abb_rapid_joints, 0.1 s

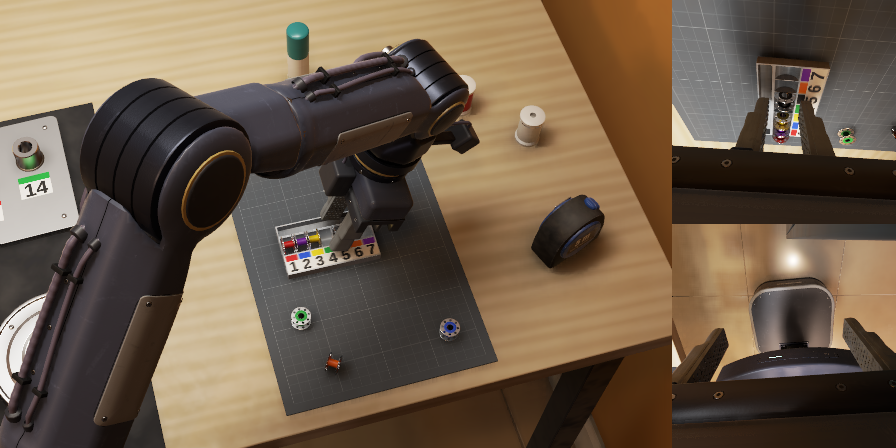R joints -45 26 -3 89 -14 79 47, 377 19 215, 0 0 -100, 0 -100 0, 110. L joints 21 38 -11 75 -22 76 -26, 428 477 31, -32 3 -95, -10 -99 0, 28. Torso joints 426. Camera 207 -69 1042, 19 47 -86, 94 -35 2
T_ROB_R: MoveAbsJ [-45.1,26.3,-2.7,88.9,-13.7,79.0,46.9], vmax, fine, tool0;
T_ROB_R: g_MoveTo 110.0;
T_ROB_L: MoveAbsJ [20.7,37.5,-11.4,74.6,-21.6,75.6,-25.9], vmax, fine, tool0;
T_ROB_L: g_MoveTo 27.9;
Set_torso [426.5];

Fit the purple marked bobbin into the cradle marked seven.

T_ROB_L: MoveAbsJ [21.0,34.5,-11.8,78.3,-22.1,74.6,-26.4], vmax, fine, tool0;
